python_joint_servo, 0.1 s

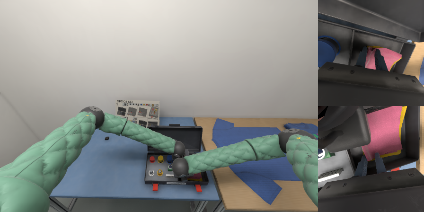R joints 70 39 -116 122 -140 86 -85, 545 -159 40, 26 -27 -93, 0 -96 28, 22. L joints 77 14 -117 100 49 -50 -73, 654 -159 40, 25 -27 -93, 0 -96 28, 22. Torso joints 859. Base. Camera 155 -1 837, 83 2 -56, 2 -100 0
right.servo_j([1.221, 0.682, -2.018, 2.125, -2.446, 1.498, -1.488])
right.gripper.move(0.022)
left.servo_j([1.340, 0.251, -2.036, 1.747, 0.864, -0.873, -1.273])
left.gripper.move(0.022)
torso.move(0.859)
base.move(0.000, 0.000, 0.000)

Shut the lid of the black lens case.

right.servo_j([1.212, 0.682, -2.004, 2.128, -2.453, 1.465, -1.479])
left.servo_j([1.356, 0.246, -2.052, 1.749, 0.893, -0.907, -1.287])
